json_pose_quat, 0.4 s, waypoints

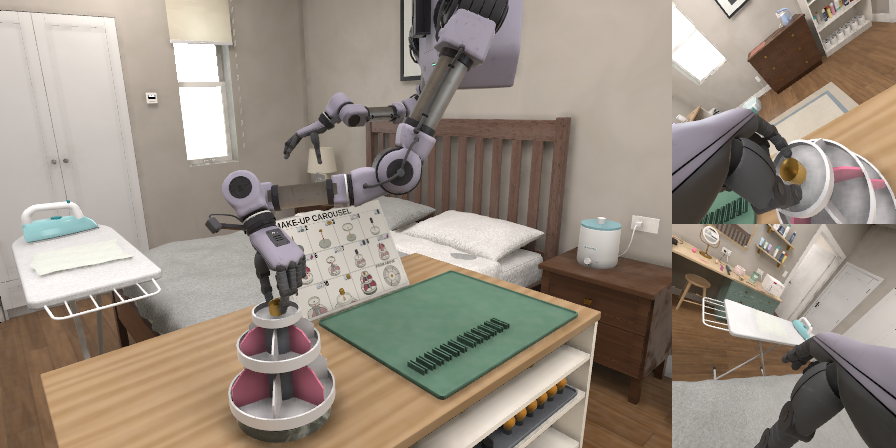R 439 -412 404, 19 2 -98, 98 -7 19, 96, tips 15 -12 123, 26 105 124, 5 106 125, -16 106 122, -40 102 103. L 441 400 237, 0 0 -100, 70 -71 0, 21, tips 15 -21 125, 23 -71 126, 5 -43 74, -11 -40 66, -27 -38 59. Base. Camera 318 1201 603, 1 -96 -26, -100 0 -4
{"right": {"position": [0.439, -0.412, 0.404], "rotation": [0.059, 0.728, 0.678, 0.075], "gripper": 0.096, "thumb": [0.015, -0.012, 0.123], "index": [0.026, 0.105, 0.124], "middle": [0.005, 0.106, 0.125], "ring": [-0.016, 0.106, 0.122], "little": [-0.040, 0.102, 0.103]}, "left": {"position": [0.441, 0.400, 0.237], "rotation": [0.001, 0.925, 0.379, -0.001], "gripper": 0.021, "thumb": [0.015, -0.021, 0.125], "index": [0.023, -0.071, 0.126], "middle": [0.005, -0.043, 0.074], "ring": [-0.011, -0.040, 0.066], "little": [-0.027, -0.038, 0.059]}, "base": [0.000, 0.000, 0.000]}

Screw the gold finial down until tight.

{"right": {"rotation": [0.059, 0.728, 0.679, 0.074]}, "left": {"rotation": [0.001, 0.917, 0.398, -0.001], "gripper": 0.010, "thumb": [0.015, -0.030, 0.125], "index": [0.022, -0.064, 0.126], "middle": [0.005, -0.044, 0.074], "ring": [-0.012, -0.040, 0.065]}}
